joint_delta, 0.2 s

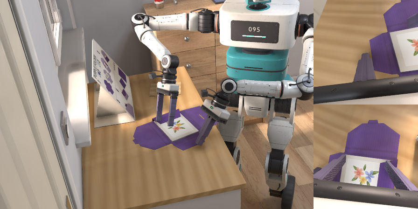R joints 102 74 -118 126 -123 60 107, 467 -321 46, 47 -1 -88, -63 -71 -33, 118. L joints 63 3 -76 82 -142 69 33, 548 -137 27, 48 -36 -80, -67 -74 -7, 0. Torso joints 358. Base. Camera 1782 284 1064, -76 -36 -54, -37 92 -10

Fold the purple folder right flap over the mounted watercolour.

R487510492496493475503502 L500497500496501499498500 B500500500
